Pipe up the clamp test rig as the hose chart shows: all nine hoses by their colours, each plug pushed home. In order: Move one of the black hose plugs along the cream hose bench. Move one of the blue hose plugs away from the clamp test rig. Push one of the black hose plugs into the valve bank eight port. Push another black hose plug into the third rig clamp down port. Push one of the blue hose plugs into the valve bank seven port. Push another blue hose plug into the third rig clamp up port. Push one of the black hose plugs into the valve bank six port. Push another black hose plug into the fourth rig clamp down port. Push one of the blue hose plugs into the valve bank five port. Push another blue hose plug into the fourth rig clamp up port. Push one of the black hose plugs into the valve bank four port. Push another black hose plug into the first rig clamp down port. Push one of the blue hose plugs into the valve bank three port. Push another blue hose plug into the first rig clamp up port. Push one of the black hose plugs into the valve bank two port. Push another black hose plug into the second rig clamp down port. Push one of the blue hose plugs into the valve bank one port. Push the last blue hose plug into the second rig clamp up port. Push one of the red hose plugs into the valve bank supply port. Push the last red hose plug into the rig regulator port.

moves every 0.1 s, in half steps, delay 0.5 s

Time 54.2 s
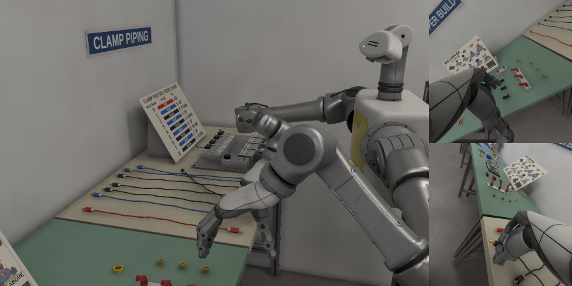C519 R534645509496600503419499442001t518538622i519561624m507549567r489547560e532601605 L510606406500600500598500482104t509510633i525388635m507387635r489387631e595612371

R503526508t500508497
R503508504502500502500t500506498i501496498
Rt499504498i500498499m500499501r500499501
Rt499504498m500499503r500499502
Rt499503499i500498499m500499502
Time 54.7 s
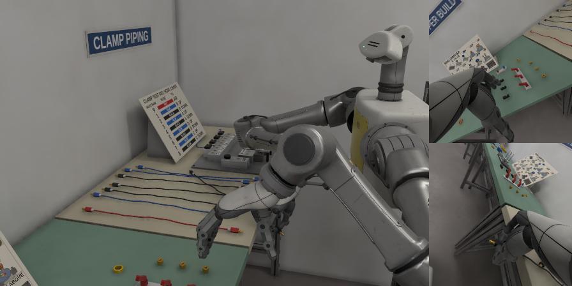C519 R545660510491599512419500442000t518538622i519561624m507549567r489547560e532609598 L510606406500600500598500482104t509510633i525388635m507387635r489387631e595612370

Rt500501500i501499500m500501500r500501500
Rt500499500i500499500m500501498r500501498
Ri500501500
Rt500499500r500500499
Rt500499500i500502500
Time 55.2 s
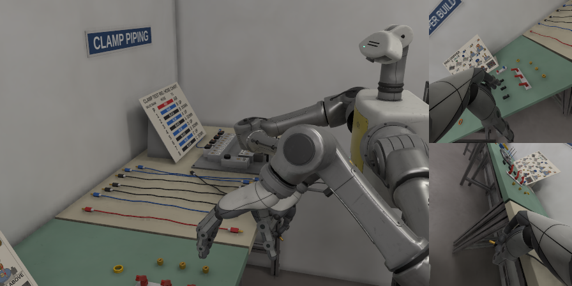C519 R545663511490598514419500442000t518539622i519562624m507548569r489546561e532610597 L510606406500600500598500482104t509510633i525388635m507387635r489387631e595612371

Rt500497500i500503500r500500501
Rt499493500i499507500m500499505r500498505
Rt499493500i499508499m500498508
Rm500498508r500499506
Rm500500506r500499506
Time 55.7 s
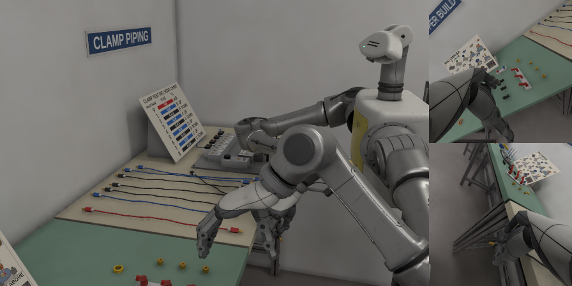C519 R545663511490598514419500442002t517537622i519563624m507549568r489547560e532610597 L510606406500600500598500482104t509510633i525388635m507387635r489387631e595612371

Rm500500505r500499505
Rr500499504
hold
hold
hold
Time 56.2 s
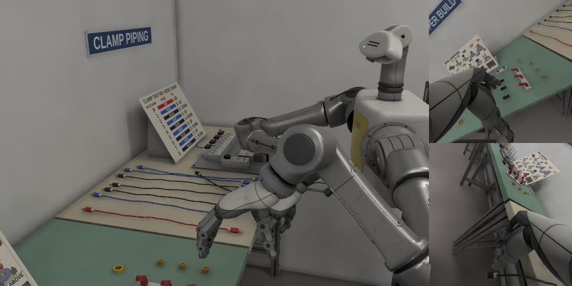C519 R545663511490598514419500442013t516530622i518572623m507547576r489545566e532610597 L510606406500600500598500482104t509510633i525388635m507387635r489387631e595612370

hold
hold
hold
hold
hold
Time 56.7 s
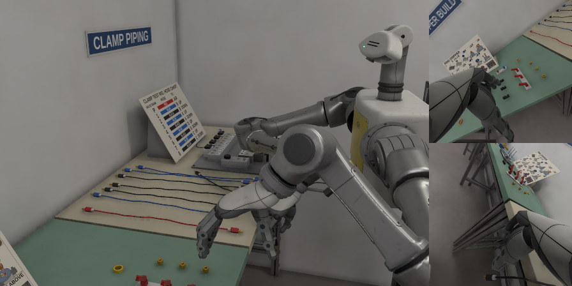C519 R545663511490598514419500442014t516529622i518572623m507547580r489544571e532610597 L510606406500600500598500482104t509510633i525388635m507387635r489387631e595612371

hold
hold
hold
hold
hold
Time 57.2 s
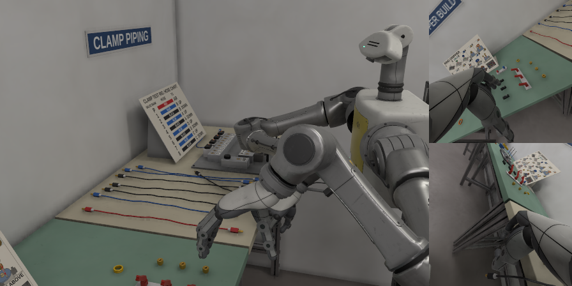C519 R545663511490598514419500442014t516529622i518572623m507547580r489544571e532610597 L510606406500600500598500482104t509510633i525388635m507387635r489387631e595612371

hold
hold
hold
R506470497
R507440493e482448477
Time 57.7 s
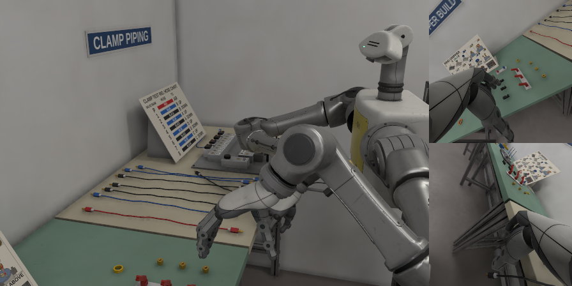C519 R545663511490598514419500442014t516529622i518572623m507547580r489544571e532610597 L510606406500600500598500482104t509510633i525388635m507387635r489387631e595612371

R508414490e474418470
R509402492e473392474
R500394498e483382483
R488390502
R471392507
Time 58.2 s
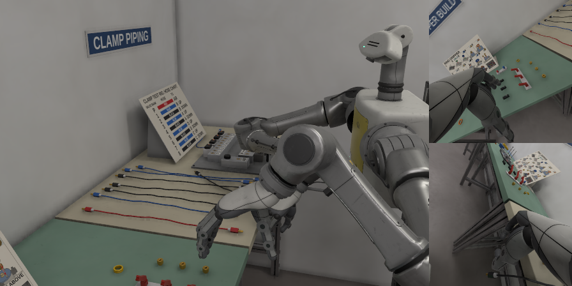C519 R546659510490598514419500442014t516529622i518572623m507547580r489544571e531606595 L510606406500600500598500482104t509510633i525388635m507387635r489387631e595612371

R458398513
R450410517
R450422517e511462541
R458438513
R468454512
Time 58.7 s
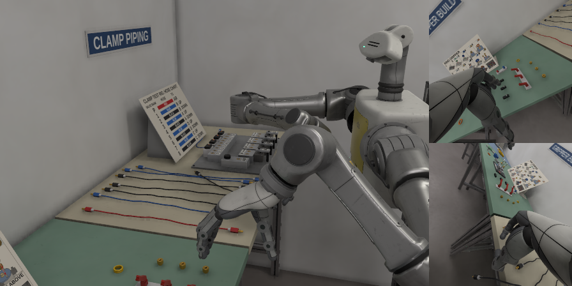C519 R544633509489598514419500442014t516529622i518572623m507547580r489544571e527579593 L510606406500600500598500482104t509510633i525388635m507387635r489387631e595612370

R483474507
hold
R502498502
hold
B501500500
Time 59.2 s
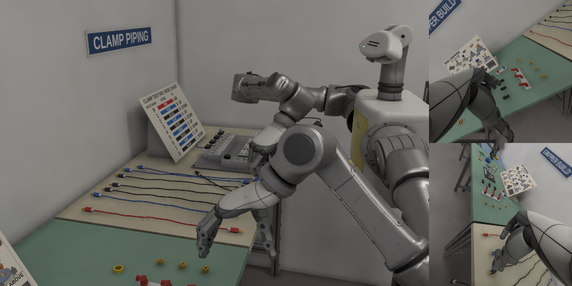C519 R532613513490598514419500441014t516529622i518572623m507547580r489544571e530568603 L510606406500600500598500482104t509510633i525388635m507387635r489387631e595612371

B508499497
B521498493
B534496489
B540495487
B538495487
B529496490
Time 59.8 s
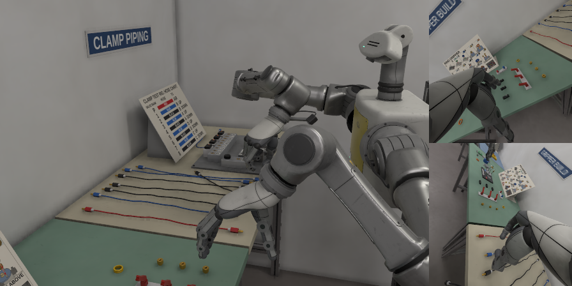C519 R530610513490598514419500442014t516529622i518572623m507547580r489544571e529567604 L510606406500600500598500481104t509510633i525388635m507387635r489387631e593612371

B515498495
hold
hold
hold
hold
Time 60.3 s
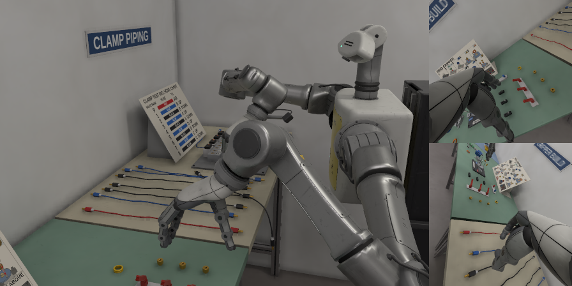C519 R512611524491599515416500445014t516529622i518572623m507547580r489544571e516567614 L487607418501600500597499477104t509510633i525388635m507387635r489387631e570612378

hold
hold
hold
hold
hold
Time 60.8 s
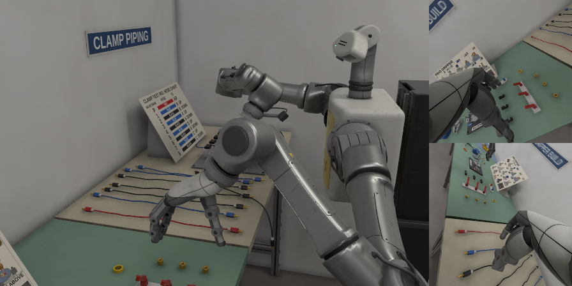C519 R512610524490598515416500445014t516529622i518572623m507547580r489544571e515567615 L487606418500600500597500477104t509510633i525388635m507387635r489387631e569612379

hold
hold
R504500501495502497500
R508502499491504493500e502510510
R512504498483506487500e505514519
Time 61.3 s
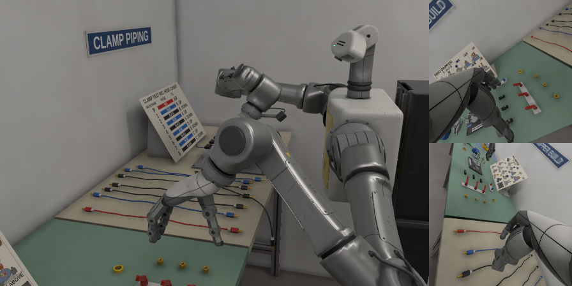C519 R511610524490598515416500445014t516529622i518572623m507547580r489544571e515567615 L486606418500600500597500477104t509510633i525388635m507387635r489387631e569612379

R516506497476510480500e507524531
R517506495467514475500e511534541
R521504492460520468500e516536544
R523500492453524462500e522542555
R523490492447528454500e525552563
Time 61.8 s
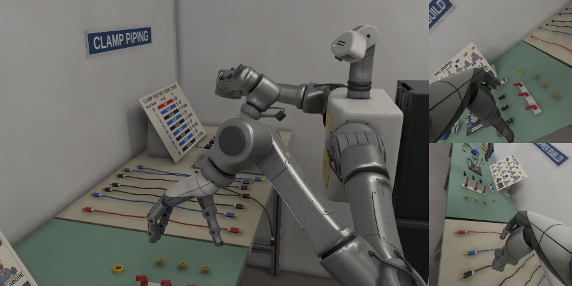C519 R512611524494599511415500447014t516529622i518572623m507547580r489544571e515569617 L486606418500600500597500477104t509510633i525388635m507387635r489387631e569612379

R521480494440534446500e536554567
R518472499434538438500e546562575
R509456505429544431500e555566580
R497442517426550424500e565568582
R479432532420554416500e578566584
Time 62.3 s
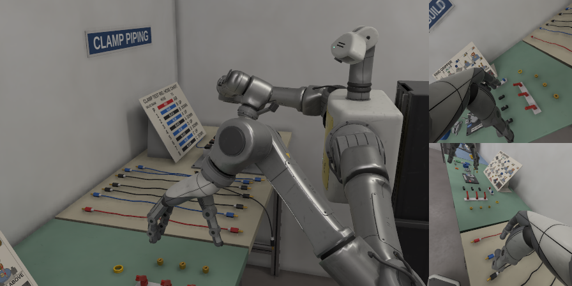C519 R518612520521595475409509461014t516529622i518572623m507547580r489544571e520578629 L486606418500600500597500477104t509510633i525388635m507387635r489387631e569612379

R460424552415556411500e587564580
R440422575411560406500e597562577
R421428605406562403500e608558574
R406440638402564401500e618550571
R396462672395566400500
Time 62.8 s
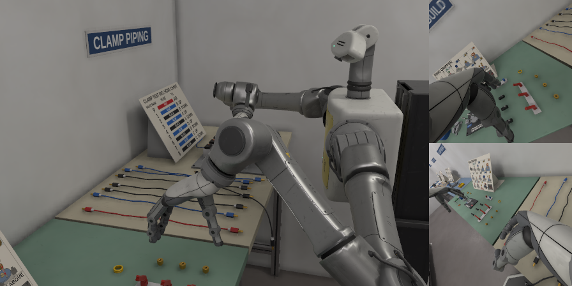C519 R520599519541539417414548480014t516529622i518572623m507547580r489544571e535593650 L486606418500600500597500477104t509510633i525388635m507387635r489387631e569612379

R396486705390568403500
R405514736387572410500
R426544761382576419500e633498544
R452572784378582428500e632482536
R479588796379588436500e621458530
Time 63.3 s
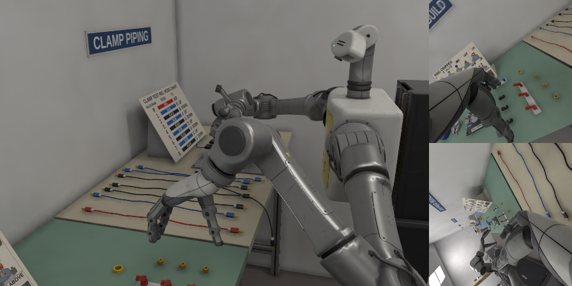C519 R498577545480449417461582459014t516529622i518572623m507547580r489544571e564605669 L486606419500600500597500477104t509510633i525388635m507387635r489387631e569612379

R498584770395582445500e593436522
R506566720415568454500
R511546679428556462500
R521536657435552467500
R535530642438552470500
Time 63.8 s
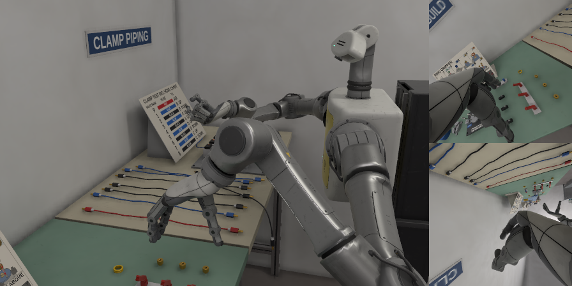C519 R475587615411458520464534413014t516529622i518572623m507547580r489544571e598601680 L486606419500600500597500477104t509510633i525388635m507387635r489387631e569612379

R547526630439552474500
R557522616442552480500
R563516603444552483500
R566512590447552485500
R568508575451550488500
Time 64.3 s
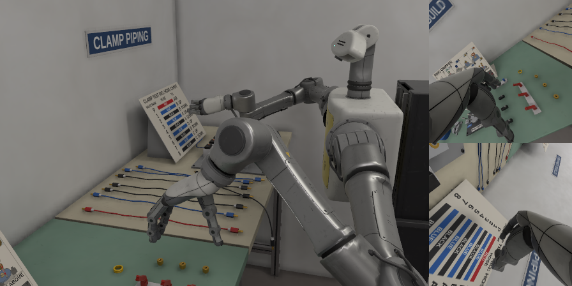C519 R478605670435525572426497433014t516529622i518572623m507547580r489544571e611582683 L486606419500600500597500477104t509510633i525388635m507387635r489387631e569612379

R570502561454548490500
R567498549456546493500
R563496538461542495500
R558496530465538496500
R550492522469536497500
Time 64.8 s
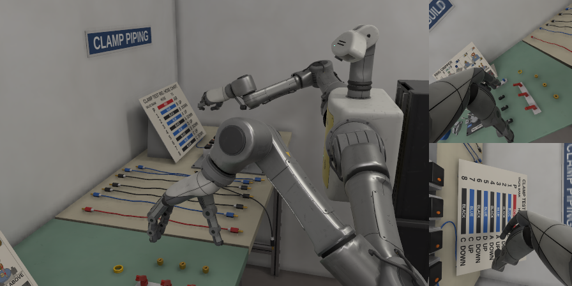C519 R495612697476570567403488478014t516529622i518572623m507547580r489544571e619565680 L486606419500600500597500477104t509510633i525388635m507387635r489387631e569612379

R545492514473532497500
R538492510475526498500
R534492506480522499500
R527492503484518499500
R521492502487514498500
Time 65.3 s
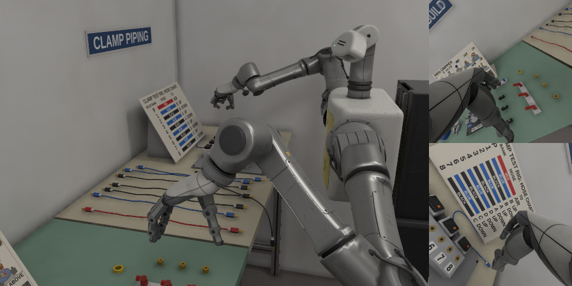C519 R512613708501591541402492520014t516529622i518572623m507547580r489544571e624553676 L486606419500600500597500477104t509510633i525388635m507387635r489387631e569612379

R514494502492510499500
hold
R504498499
hold
hold
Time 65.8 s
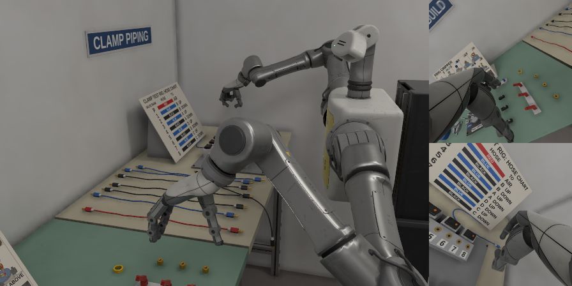C519 R521612709508597521409499541014t516529622i518572623m507547580r489544571e627548674 L486606419500600500597500477104t509510633i525388635m507387635r489387631e569612379

R495514515t500501500i500499500
R483530533t500503499i500498499
R474546547t500501500i500499500
R469554556t500502500i500498500
R468558562t500504499i500496499m500500498r500500498
R467558565t500499500i500500501m499500500r500499500
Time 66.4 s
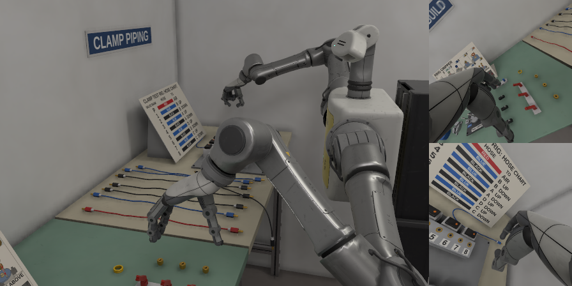C519 R522612709509598519410500544014t516529622i518572623m507547580r489544571e627549674 L486606419500600500597500477104t509510633i525388635m507387635r489387631e569612379

R464560563i500501501m500500501r500500501
R464558563r500500501
R468554558
R472546550
R478536538502502502500
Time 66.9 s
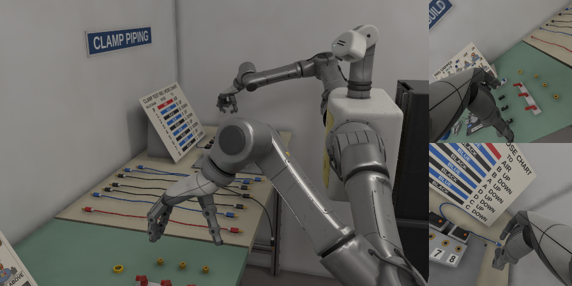C519 R515625723510598518410501544008t517533621i518569623m507547579r489544570e617568681 L486606419500600500597500477104t509510633i525388635m507387635r489387631e569612379

R485524529
R493512516
R499504506
hold
hold
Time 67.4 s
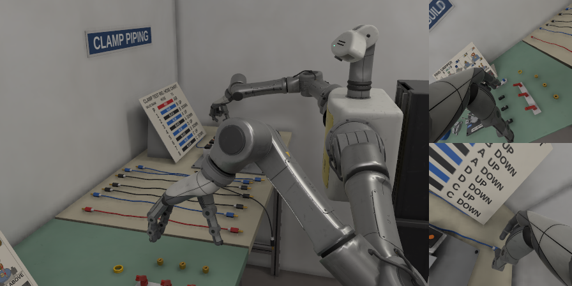C519 R506640738510598518410501544012t516530622i518571624m507547580r489544571e603584683 L486606419500600500597500477104t509510633i525388635m507387635r489387631e569612379

hold
R504506510498498500500
R507516519496496503500
R510526525492496503500
R512530524492496503500
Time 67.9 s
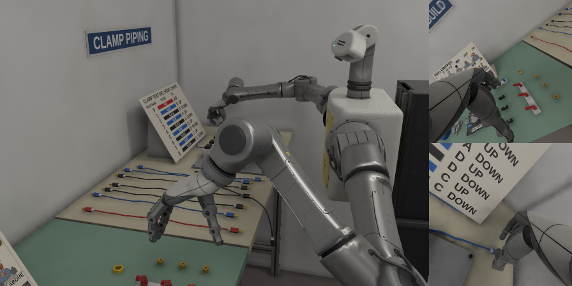C519 R504643742509598518411500545012t516530622i518571624m507547580r489544571e601586682 L486606419500600500597500477104t509510633i525388635m507387635r489387631e569612379

R511530518494498503500
R508528511498498502500
R505522505
R502516502
hold
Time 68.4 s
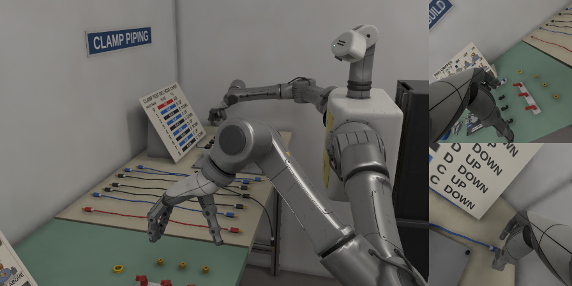C519 R506648746507599514409501542012t516530622i518571624m507547580r489544571e599589682 L486606419500600500597500477104t509510633i525388635m507387635r489387631e569612379

hold
hold
Rt500503500i500497500
Rt500504500i500495500
Rt501504500
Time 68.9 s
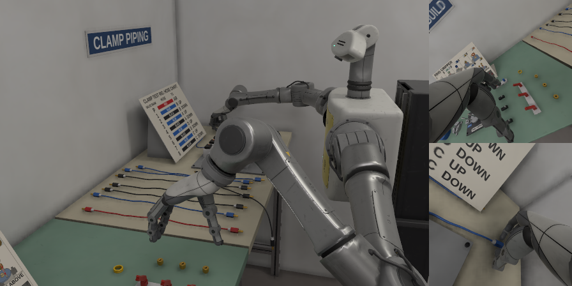C519 R506653748506599513409500541012t516530622i518570624m507547580r489544571e598592682 L486606419500600500597500477104t509510633i525388635m507387635r489387631e569612379

Rt501504500i501495500
Rt501504500i501496500
R502500500t501504500i501496500
Rt500499500i499500500
Rt500502499i500498499m500500499r500500499
Rt500504498i500496498m500500497r500500497
Rm500500496r500500497
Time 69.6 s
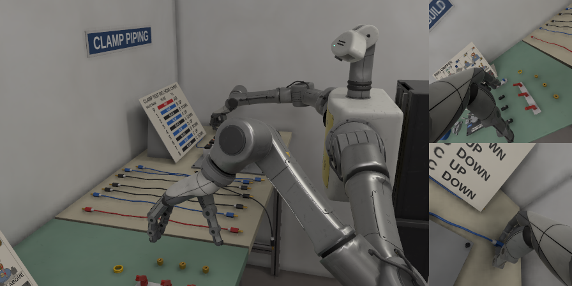C519 R506653748506599513409500541004t517535622i519565623m507547580r489544571e598592682 L486606419500600500597500477104t509510633i525388635m507387635r489387631e569612379

Rt500504499r500500497
Rm500500497r500500497
Rm500500497
Rt500504499r500501498
hold
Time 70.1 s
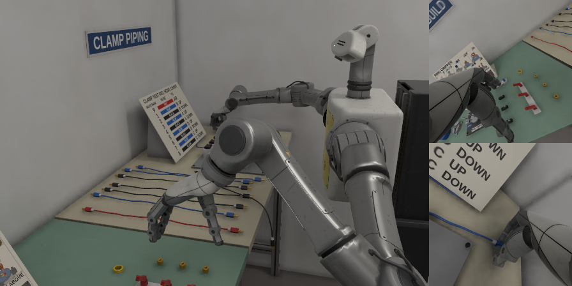C519 R506654748506599513409500541002t517537621i519563623m507547578r489544569e598593682 L486606419500600500597500477104t509510633i525388635m507387635r489387631e569612379

R504492497500502500500
R504480497502504500500t500503499m500501499r500500499
R513470496506508497500t500503499
R529464491506516497500t500504499i501496499
R548470484504524499500t500504499m500500498r500501499
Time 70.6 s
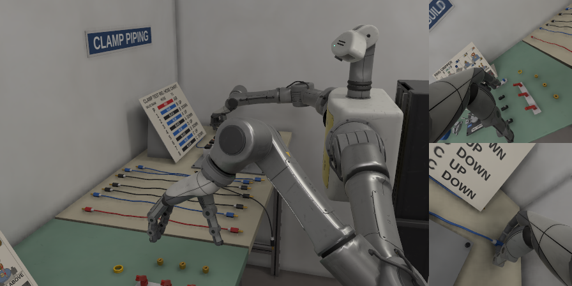C519 R506654748506599513409500541002t517537621i519563623m507547574r489544565e598593682 L486606419500600500597500477104t509510633i525388635m507387635r489387631e569612379

R565482477500530500500t500505499i501495498m500500497r500501498
R572492473498534502500t500506498i501494497r500501498
R576494472496538503500t500507498m500501498r500501498
R578496472496538503500t500507498m500501498r500501498
R579496474496538501500t500506498
